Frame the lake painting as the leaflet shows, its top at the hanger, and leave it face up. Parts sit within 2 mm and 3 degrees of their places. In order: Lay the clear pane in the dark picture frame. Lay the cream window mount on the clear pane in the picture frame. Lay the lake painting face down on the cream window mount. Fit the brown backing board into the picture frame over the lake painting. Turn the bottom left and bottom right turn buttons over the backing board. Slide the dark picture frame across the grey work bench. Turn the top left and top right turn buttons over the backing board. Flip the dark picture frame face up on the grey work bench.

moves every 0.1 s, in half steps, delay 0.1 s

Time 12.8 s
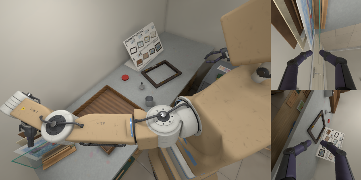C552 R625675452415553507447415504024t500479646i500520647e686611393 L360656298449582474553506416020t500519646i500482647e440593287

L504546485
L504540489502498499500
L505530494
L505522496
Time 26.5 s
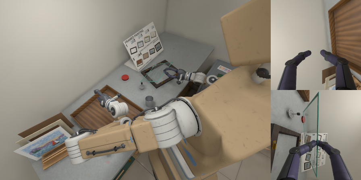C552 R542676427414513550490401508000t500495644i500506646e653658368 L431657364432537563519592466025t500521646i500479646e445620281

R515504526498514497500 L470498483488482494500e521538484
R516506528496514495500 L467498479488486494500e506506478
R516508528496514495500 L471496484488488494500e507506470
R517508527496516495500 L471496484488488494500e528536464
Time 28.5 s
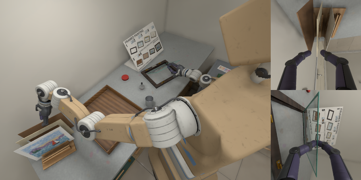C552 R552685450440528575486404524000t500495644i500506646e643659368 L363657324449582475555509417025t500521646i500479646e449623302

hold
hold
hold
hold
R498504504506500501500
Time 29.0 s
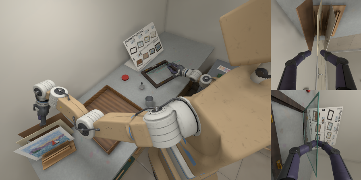C552 R552685450440528575486404524000t500495644i500506646e643659368 L362656324448582475555509417025t500521646i500479646e448621303

R493514508511500504500
R490522513514500505500
R490524513514500505500
R493520508511500504500t500523487i500457464
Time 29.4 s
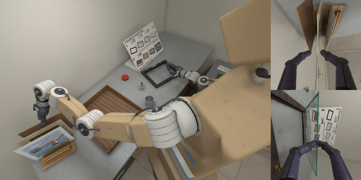C552 R551688452439522576488402518000t500495644i500506646e639659368 L362656324448582475555509417025t500521646i500479646e448621303

R498514501
R498508497
R495502496
R496502495496500498500
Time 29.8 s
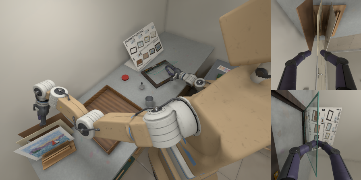C552 R549692453439517577490401514000t500494644i500506646e633658367 L362656324448582475555509417025t500521646i500479646e448622303

R500502493491500494500
R505506494486500491500
R508508494479500488500
R509510496478500487500
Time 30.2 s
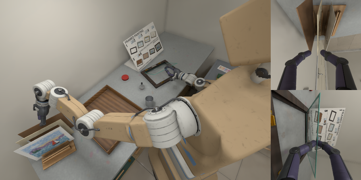C552 R549694452440524576486403520000t500494644i500506646e635658368 L362656324448582475555509417025t500521646i500479646e448621303

R509512496479498488500e512490519
R509514496480498490500t500525485
R509514496482500489500
R511516494486500491500
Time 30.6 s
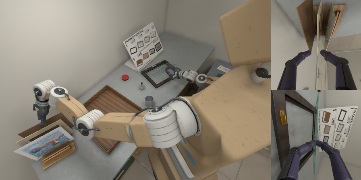C552 R550697451442541570478409535000t500493645i500505646e638657370 L362656324448582475555509417025t500521646i500479646e448621303

R509520496488500494500
R508522494488500494500t500526484i500460466
R507522492490500493500
R505518494492500496500
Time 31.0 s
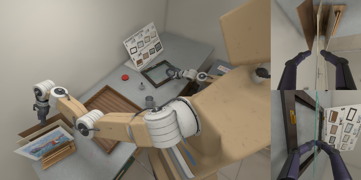C552 R552702450445551566472414543000t500492646i500504645e637656371 L362656324448582475555509417025t500521646i500479646e448621303

R505510496495500496500
R505504496t500528482i500461467
R503502498
R503500498497500500500
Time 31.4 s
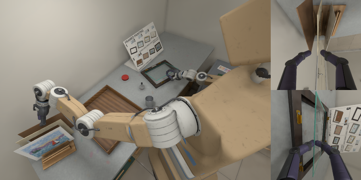C552 R552706449446555564470416546000t500492646i500504645e637656372 L362656324448582475555509417025t500521646i500479646e448621303

hold
hold
hold
R501498502493500498500t500515492i500478486
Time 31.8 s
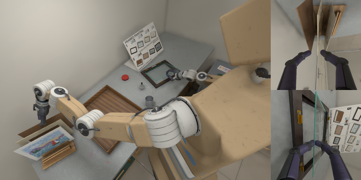C552 R552706449446555564470417546000t500492646i500504645e637656372 L362656324448582475555509417025t500521646i500479646e448621303

R498496504487500492500t500500501i500499500
R496494508480500487500t500498500i500502500
R493494510474502485500t500497499i500505500
R493496510471502481500t500491499i500512501
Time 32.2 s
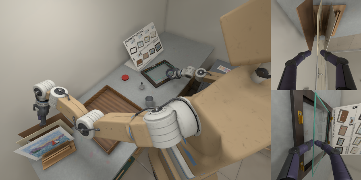C552 R552706450450565558465424555000t500488647i500505645e635654374 L362656324448582475555509417025t500521646i500479646e448621303

R494500509471500481500t500482499i500524501
R498500507470500483500t500481499i500520501
R499500506470500483500t500485498i500512500
R499502506472500483500t500492498i500504500
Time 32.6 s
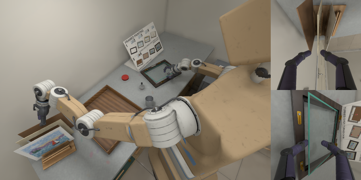C552 R550707452461581543456443569039t500470646i500525646e625647381 L362656324448582475555509417025t500521646i500479646e448621303

R498502504475500483500t500496499
R501500502478500487500t500497501
R505500496483500490500t500499502
R506498488490498493500t500500502e458436514
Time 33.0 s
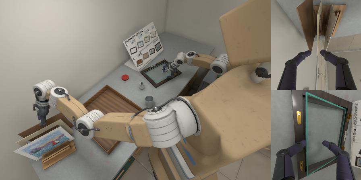C552 R549709453470592527451461578043t500467645i500527646e608627391 L362656324448582475555509417025t500521646i500479646e448621303

R510496477t500501502e487468510
R512492479502500499500t500500501e500482510
R518488481500502500500t500500501e507486512
R524474482t500502501e540504523
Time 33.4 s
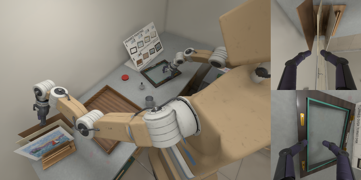C552 R550708451471592526449462577041t500469646i500527646e606622392 L362656324448582475555509417025t500521646i500479646e448621303

R527462483503496500500t500504500e577522530
R542462496517488502500
R550462517530480507500
R560464527540470510500
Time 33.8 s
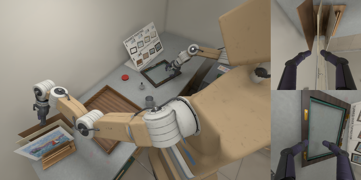C552 R556701451469589533446455571038t500472646i500527646e622626398 L362656324448582475555509417025t500521646i500479646e448622303

R568464531545464514500
R580464528544456515500
R588462522538452514500
R602462516532448513500
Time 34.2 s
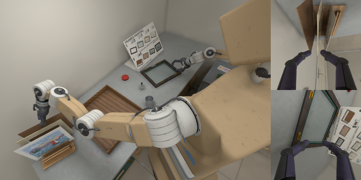C552 R570694458451574546436433538037t500472646i500527646e651630399 L362656324448582475555509417025t500521646i500479646e448621303

R610462508524446512500
R615462497512450513500
R616464488501456514500
R620464483492462516500
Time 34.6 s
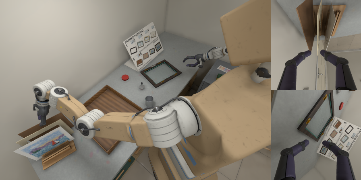C552 R593686459430563534434425505037t500472646i500527646e674624395 L362656324448582475555509417025t500521646i500479646e448621303

R614466480486468515500
R604466480484478515500
R587466480482486516500
R567472483485490514500
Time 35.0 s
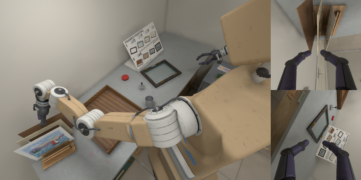C552 R615680455419557513442418501037t500472646i500527646e683616394 L362655324448582475555509417025t500521646i500479646e448621303

R543480488490494510500
R523488490
R510494493
hold
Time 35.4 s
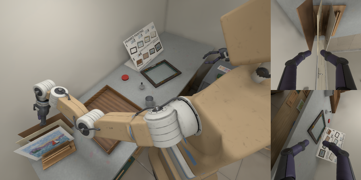C552 R623676453416553507447415505037t500472646i500527646e684612395 L362655324448582475555509417025t500521646i500479646e448621303

hold
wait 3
R499496496
hold
hold
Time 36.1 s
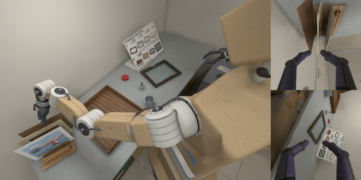C552 R623676453416553507447415504037t500472646i500527646e684612395 L362655324448582475555509417025t500521646i500479646e448621303

L503510498t500498500i500503500
L505524496501500502500t500495498i500507498
L505536496t500498500i500503500
L505542496t500493498i500510497
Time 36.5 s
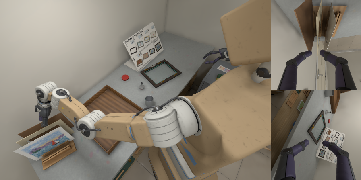C552 R623676453416553507447415504037t500472646i500527646e684612395 L362660324448582475555510417017t500517645i500483645e449624302

L505538496t500502501i500498501
L503528498t500502501i500498501
L503522498
L503520498
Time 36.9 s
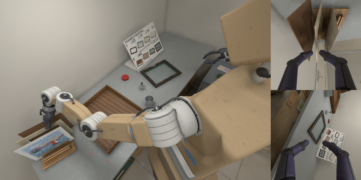C552 R623676453416553507447415504037t500472646i500527646e684612395 L363668324448582475555509417019t500518646i500483646e451626303

L502518496
L502518496
L503514498
L503510498
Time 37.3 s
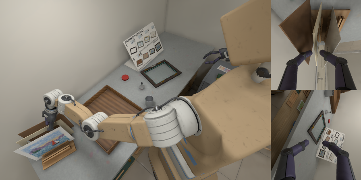C552 R623676453416553507447415504037t500472646i500527646e684612395 L363672324448582475555510417020t500519646i500482646e451627303

hold
hold
hold
Rt500505500i500496501 Lt500495500i500504500
hold
